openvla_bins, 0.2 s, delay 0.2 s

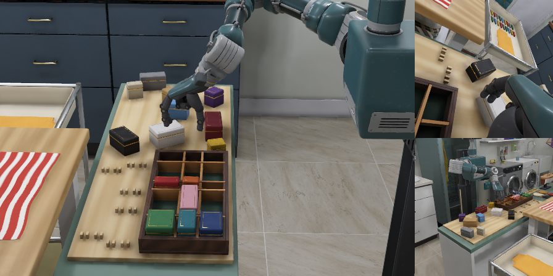R -59 -37 1617, 1 88 48, -92 -18 34, 72, tips 15 4 125, 24 90 125, 6 90 126, -10 40 66, -22 39 59. Base. Camera 1647, 1 -88 -47

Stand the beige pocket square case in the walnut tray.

124 106 168 128 142 136 191 128 128 128 128 128 128 128 128 128 128 128 128 128 128 128 128 128 128
